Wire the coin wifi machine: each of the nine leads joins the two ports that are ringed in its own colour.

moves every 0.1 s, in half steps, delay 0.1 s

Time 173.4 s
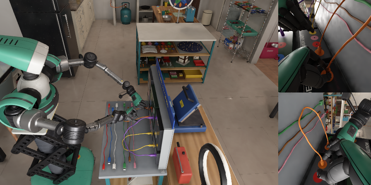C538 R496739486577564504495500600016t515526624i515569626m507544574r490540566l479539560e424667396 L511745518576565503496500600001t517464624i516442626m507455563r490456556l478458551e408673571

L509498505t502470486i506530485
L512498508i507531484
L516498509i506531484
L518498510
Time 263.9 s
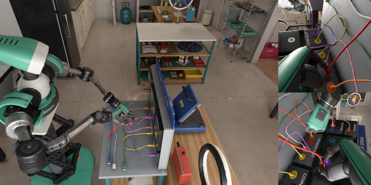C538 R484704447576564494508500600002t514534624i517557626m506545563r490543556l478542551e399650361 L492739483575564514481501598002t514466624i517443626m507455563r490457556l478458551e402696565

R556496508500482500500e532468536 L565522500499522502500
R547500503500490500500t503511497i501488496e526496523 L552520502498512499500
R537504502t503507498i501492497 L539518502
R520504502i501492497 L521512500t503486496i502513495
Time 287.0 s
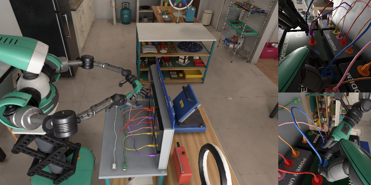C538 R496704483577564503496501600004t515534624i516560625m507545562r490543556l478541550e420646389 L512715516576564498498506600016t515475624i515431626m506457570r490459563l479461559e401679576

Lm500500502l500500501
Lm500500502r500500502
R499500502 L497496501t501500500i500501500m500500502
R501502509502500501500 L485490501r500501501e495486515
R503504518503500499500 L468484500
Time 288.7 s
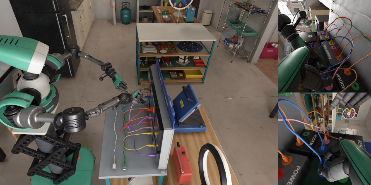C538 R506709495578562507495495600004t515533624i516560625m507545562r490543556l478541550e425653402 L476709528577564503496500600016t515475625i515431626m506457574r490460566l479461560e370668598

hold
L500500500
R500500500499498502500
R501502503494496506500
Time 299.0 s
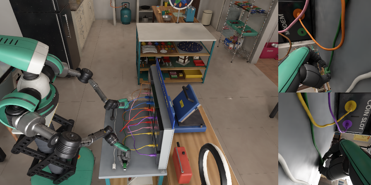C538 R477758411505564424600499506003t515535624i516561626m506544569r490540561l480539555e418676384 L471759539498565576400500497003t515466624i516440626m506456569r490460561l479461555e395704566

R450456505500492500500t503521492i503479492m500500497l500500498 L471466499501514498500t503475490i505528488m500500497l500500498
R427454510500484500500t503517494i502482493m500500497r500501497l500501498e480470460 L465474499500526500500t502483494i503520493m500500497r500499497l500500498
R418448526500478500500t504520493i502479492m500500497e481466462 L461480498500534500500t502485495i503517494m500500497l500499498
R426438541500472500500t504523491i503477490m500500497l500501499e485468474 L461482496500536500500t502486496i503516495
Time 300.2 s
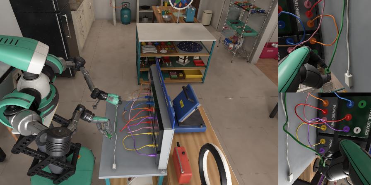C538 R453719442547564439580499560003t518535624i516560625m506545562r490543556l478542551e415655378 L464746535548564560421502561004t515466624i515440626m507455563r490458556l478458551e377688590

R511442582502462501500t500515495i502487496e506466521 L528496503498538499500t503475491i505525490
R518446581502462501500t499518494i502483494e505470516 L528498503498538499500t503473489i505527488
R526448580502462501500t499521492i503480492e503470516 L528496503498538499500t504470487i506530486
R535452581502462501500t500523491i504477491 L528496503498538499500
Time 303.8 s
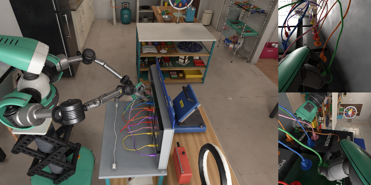C538 R510693495576564504496499600004t515534625i515561626m506545562r490543556l478542551e424644405 L508745536576565498497506600004t515467624i516440626m507454562r490457556l478458551e404668576

R508502501 L509500499
R509500499 L508498501t502484495i503518494
Rt502517494i503484494 L506498500t502481494i503521492
Rt501520493i503481493 Lt502478492i504524490
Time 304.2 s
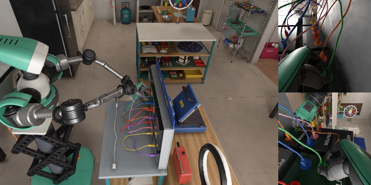C538 R511693495576565503497499600004t515534625i515561626m506545562r490543556l478542551e424645406 L509745536576565498498507600004t515467624i516440626m507454562r490457556l478458551e405668575

Rt502522491i504479491 Lt503475491i505526489
R504500499t502525490i504476490 Lt503472489i506528487m500501501
Rt503532485i506469485 L506500502t504465483i507535481
R506500500t503536482i504465481 L508500501t505462481i508538478
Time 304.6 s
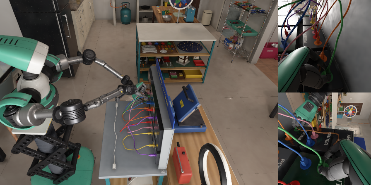C538 R511693495576564503497498600003t517535624i521560626m506545562r490543556l478542551e424645406 L509745535576565498498506600003t515466625i516441626m507455563r490457556l478458551e405668575

R508502501i502464480 L510500501
R513500500t504536481
R518504497 L510500501
R520504496
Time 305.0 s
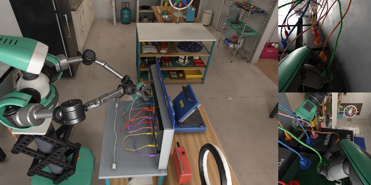C538 R512693495576565503497499600003t516536624i516561625m506545562r490543556l478542551e425646407 L509745535576565498498507600003t516466624i516441626m507455563r490457556l478458551e405669574

R518506495
R521504494 L514502502
R525506494 L518504504
R528508492 L522504505
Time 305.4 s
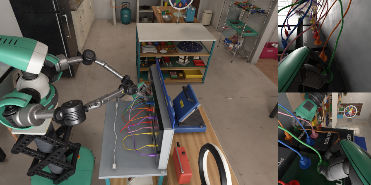C538 R512693496576565504496499600002t517536624i516561625m506545562r490543556l478542551e425648407 L509745536576565497498507600003t516466624i516441626m507455563r490457556l478458551e406669574

R530510493 L523504506
R532510492 L525506508
R537512491 L527508509
R539512490 L530508510
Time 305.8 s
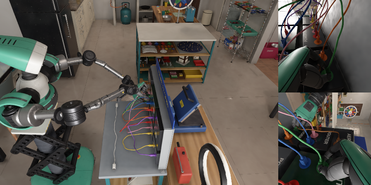C538 R513693496576565504496499600002t518536624i516561625m506545562r490543556l478542551e426650408 L510745536576565497498507600002t516465624i516441626m507455563r490457556l478458551e407670572

R539514492 L530506510
R537512491 L531504508
R534512492
Re500500506
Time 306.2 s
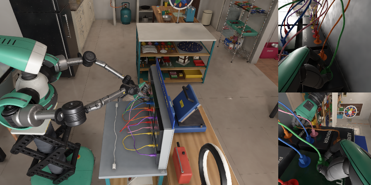C538 R514693495576565504496499600002t520537624i516561625m506545562r490543556l478542551e426651409 L511746536576565497499507600002t517465624i516440626m507455563r490457556l478458551e408670571

hold
hold
R517504493500502500500 L516502503
R506498496500500500500t499526489i504473488 L504498499500500500500t502466484i507537481
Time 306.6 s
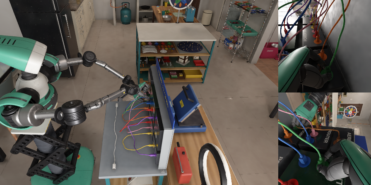C538 R514693495576565504496499600002t520537624i516561626m506545562r490543556l478542551e426649409 L511745536576565497498507600002t518465624i516440626m507455563r490457556l478458551e407670572

R503498497t500509497i501490497 L504498499t501468485i506535482
R499500496t501500500i499500500 L504498499t501470486i506534483
R489502496t500499500i499501500 L504498499t500477491i504525489m500500502r500501502l500501501
R476502496498500499500t500498500i500501500 L502498501503500499500t499494497i501508496m500500504r500501503l501502505
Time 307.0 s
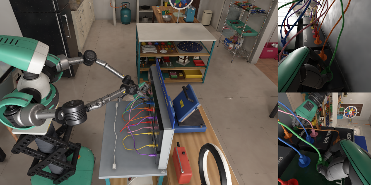C538 R514693495576565504496499600004t520535624i515564626m506545562r490543556l478542551e425647407 L510745536576565496499507600003t517465624i516440626m507455563r490457556l478458551e406669573

R468504500t500498499i500501499 L492500499504498499500t498505500i499496499m500502508r500502508
R468504500t495502499i500493498m500499512r500497510l501497509 L482502498506498500500t498507500i498495499m499501509r500502507l500501503
R477502501t496509498i501487497m500499509r500497508l501498507e490478497 L473502498507498498500t498506501i498495500m500501505l500500502
R487498500t497513497i502484496m500500503r500499503l500500502 L473502500507498498500t499498500i499502500m500499503r500501503l500501504
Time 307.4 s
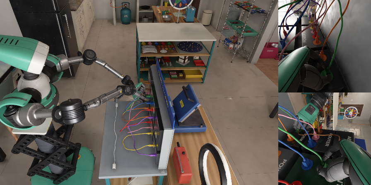C538 R508694495576565504496500600003t518535623i516561625m506543568r490541561l479539555e423641405 L508746536576565499498503600009t515470624i516436625m506457572r490459564l478460556e404667576

R493500502498500499500t499497501i500502501m500500504r500500503l500500503 L480502498504498499500t500495500i500504500
Rt499499501i500499500m500500503 L490500499t501494500i501506500
Rt501509497i502489496m500500501r500500501l500500501 L496498499502500501500t500495500i500505500
R503498499t502520492i504479491m500500497r500500497l501500497 Lt500496500i501505500
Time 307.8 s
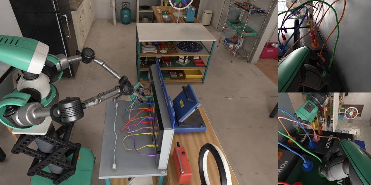C538 R507694495577564503496500600000t515537624i516557625m506544573r490540565l479539559e423640405 L505746536577564502497501600004t515467624i516440626m507456574r490460566l478461560e402666578

R506498500t502522491i504479490l501500497 L501500498t500496500i501506500
R509500499t502518493i503483493m500500497r500500497l501501498 L502500501t500496500i501506500
R513502498t502520492i504481492m500500497r500500497l500500498 L506500502t500496500i501506500
R518502497t502521491i504480491m500500497l500500498 L510502501t500495500i500501500
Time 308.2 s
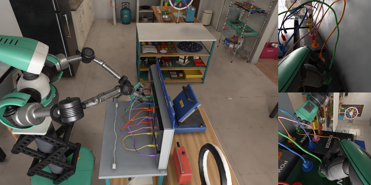C538 R507694495576564503495500600000t516539623i516554624m507544569r490540562l479540556e423642405 L505746535577564502497500600000t515463625i516445626m507456574r490460566l478461560e402666578

R522502497i504479490m500500497r500500497l500500498 L514504502t500494498i501508497
R525504495t502522490m500500497l500501498 L516504503t501483494i503518493m500500498r500499498l501500498
R527506494 L520504504t502474489i505527488m500500497r500500497
R532506493t502522491m500500497r500501498l500501498 L522506505t502470487i504528486m500500497l501500497
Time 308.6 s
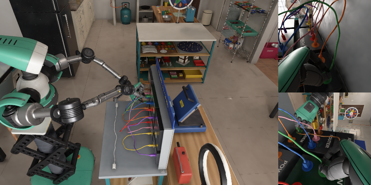C538 R508694495576565504495500600000t516539623i517554624m507544566r490540558l479540553e424644406 L505745536577564502497500600000t518463625i520448626m507456573r490460565l479461559e403667577

R533506494 L523506507m500500497r500500497
R538508493 L527506507m500500497r500500497l501500497
R542510493m500501499r499501499l500501499 L531506508m500500497r500500497
R540514492 L535506507m500500497r500500497l500500498
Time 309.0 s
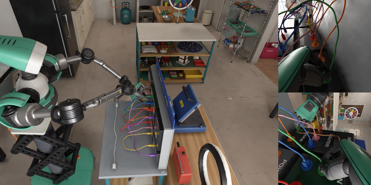C538 R509694495576565504495500600000t517539623i517554624m507544563r490541557l478541552e425646406 L506746536576565502497500600000t516462625i517448626m507456569r490460561l479461555e404667576

R545514491 L537508508t502472488m500500497r500500497l500500498
R549516491r500502499 L541510511t500476491i504523490m500500497
R554518490 L544510512t500475490i505524489m500500497r499499498l500499499
R558518490 L546512513i504525488l500499499
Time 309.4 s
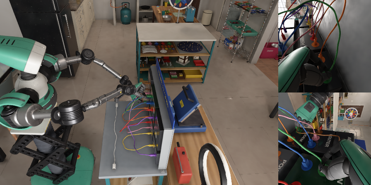C538 R509694495576565505494500600000t517539623i518553624m507545563r490543556l478542551e425648407 L506746536576565501498500600000t517461625i517448626m507456565r491460558l479461553e405668574

L547512511t500480493i503519492r499498499
R523516501499500502500 L518516502499500502500t499486496i502514495m500500501r500498500l500499500
Lt499490497i501510497m500500503r500499502l500500501
Lt499490497m500500504r500500503l500500502
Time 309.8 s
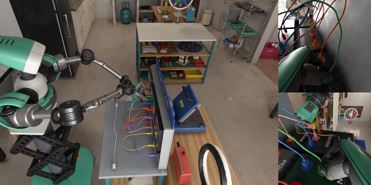C538 R509694496576565505493500600000t517539623i518553624m507545563r490543556l478542551e425647406 L506746536576565500499501600000t517462625i517449626m507456564r490458558l478459552e405667575

hold
Lt499488497m500500503r500501502l501501502
Ll501500502
Lt499491497i501506498m500501502r500500502
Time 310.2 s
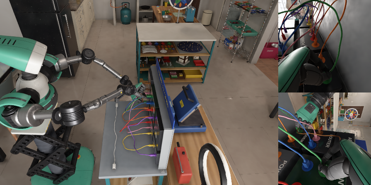C538 R509695496575565505493500600000t517538623i518553624m507545563r490543556l478542551e425647406 L506746536576565501498501600000t517463626i517449625m507456569r490459561l479460555e405667575

L520516504t498498498i499498500m500501504r500500502l500501502
Rt500515494i502487494m500500502r500499502l500499501 L515518505502498501500t498503499i498491500m500500505r500500502l500502503
R523512501t498501498i499502499m500499507r500499504l501498505 L512520508503496499500t498504499i498490500r500500502
Rt498489501i498514502r500496507 L511520510501496498500i499489499r500500502l500500502
Rt497487501i498517502m500498508r500498505l501498507 L510516508t500497499i500501499r500501503
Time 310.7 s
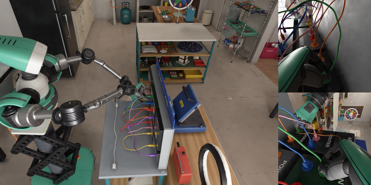C538 R509695496575565505493500600000t517537623i518552623m507544567r490542559l478540554e425647406 L506747536576565502497500600000t515466624i516444625m507456574r490459564l479462558e404668576

Rt497487502i496520504m500500506 L509508505t501485496i502514497m500500498r500501500l501499499
R518506495t497490501i495523505r500500502 Lt503476492i504524493m500500497r500500497l501499497
Rt499498500i495525505r500500502 Lt503476490i505526489m500500497r500500497
Ri495526504r500500502 Lm500500497r500500497l501500497
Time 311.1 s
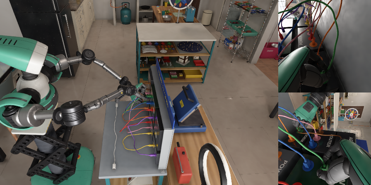C538 R509695495575566505493500600012t514523625i517556622m507544574r490540563l479539559e425647406 L506748537576564503497500600000t516457622i517451624m507456572r490460563l479460557e404669576

Rt501503500i495528504r500500502 L508506502m500500497r500500497l500500498
Ri499507501r500500502 Lt499505502i499497501m500500504r500500504l500501504
Ri501491500 L503498499t500501502i500501501
Ri502488500 L500492494l500500504
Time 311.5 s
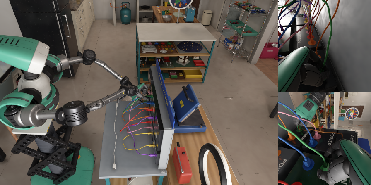C538 R513697496575566505494500600022t515525625i513580626m507544574r490540566l479539559e425648407 L508749537576565503496500600000t515459623i517448625m507456572r490460563l479461557e404669576

Ri502491499 L502492494t500502500
L508492494i501505499
L512494495t501488496i502510496m500500498r500500499l500500499
L511496499t502478493i503518492m500500497r500500497l500500497
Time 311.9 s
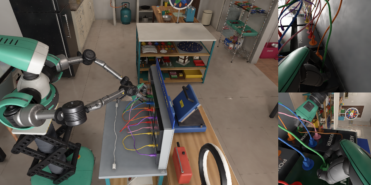C538 R512696496576565505494500600016t515526625i515569625m507544574r490540566l479539559e425648407 L508748536576565503496500600000t515462624i517450625m507456575r490460566l479461560e405669575

L510498503t503470488i504524488m500500497l501500497
L510498503t503470488m500500497r500500497
L511500504i504524487m500500497r500500497l501499497
L512500502t504471488i504525487m500500497
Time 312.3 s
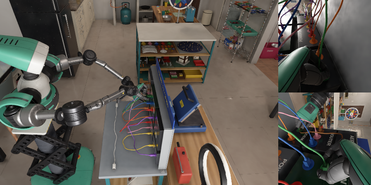C538 R512696496576565505494500600016t515526625i515568625m507544574r490540566l479539559e425648407 L510748537576565503496500600000t514459625i518452625m507456570r490460563l479461557e406669573

L514500502m500500497r500500497
L516496503m500500497r500500497l500500498
L520490504t505470488m500500497l500500498
L520494504i504524487m500500497r500499497l500500498
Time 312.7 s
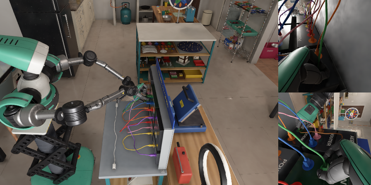C538 R512696496576565505494500600016t515526625i515568625m507544574r490540566l479539559e425648407 L511749537576565502497500600000t512459625i518453624m507455566r490460559l479460553e407670572

L520490502l500499498
L519486500
Lt507470487r499499499
Ll500499499
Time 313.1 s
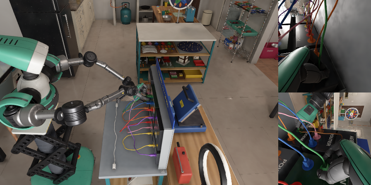C538 R512696496576565505494500600016t515526625i515568625m507544574r490540566l479539559e425648407 L511750537576565502497500600000t511459625i518453624m507455563r490459557l479459551e407671572

Lr499498499
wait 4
R503504497
hold
hold
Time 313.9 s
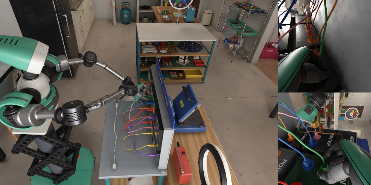C538 R512696496576565505494500600016t515526625i515568625m507544574r490540566l479539559e425648407 L511750537577564502498500600000t511459625i518453624m507455563r490457556l478458551e407671572

hold
L520500502500498500500t507473489i504521489l500500501
L520514502t506481493i502513494m500500502r500501502l501501503
R503502499 L519516500t504498498i499497500m500501506r500502506l501502506
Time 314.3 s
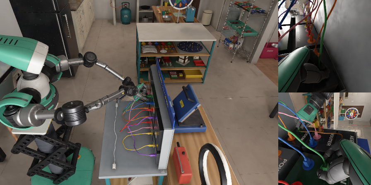C538 R511696495576565505494500600016t515526625i515568625m507544574r490540566l479539559e425648407 L511750537577563502498499600000t511459625i517453624m507454562r490457556l478458551e407673571

L518514497t504509499i498485501m500502507r501503507
L507510498t504515499i498478500m500502511r500501508l500501503
L491502501499496504500t502501500i498488501m500502511r500500506l500500502
L479488501499496504500t501501500i499493500m499500509r500500505l500500502
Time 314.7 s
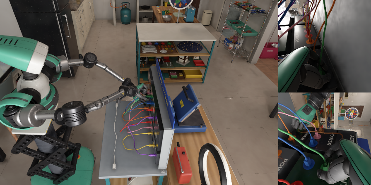C538 R512696495575565505494500600016t515526625i515568625m507544574r490540566l479539559e425648406 L511751536577564502497500600009t515469624i515435625m507457573r490460565l478460557e407673572

L470476496t500503500i500498500m499499506r500500504
L478476497i500498500m500500501l500500501
Lm500500498r500500499l500500501
hold
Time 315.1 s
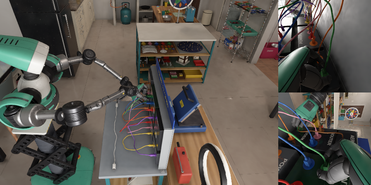C538 R512696495576565505494500600016t515526625i515568625m507544574r490540566l479539559e425648406 L507748536576564503496500600012t515472624i515433625m506456577r490460569l478460559e404669576

Lt500501500r500500498
Ll501501501
Lr500500499
L497498501
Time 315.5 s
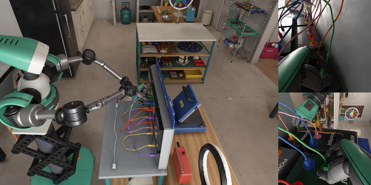C538 R512697495575565505494500600016t515526625i515568625m507544574r490540566l479539559e425648407 L507748536576565503496500600013t515472624i515433625m506456575r490460567l479461560e404668576

hold
L499498502
hold
hold
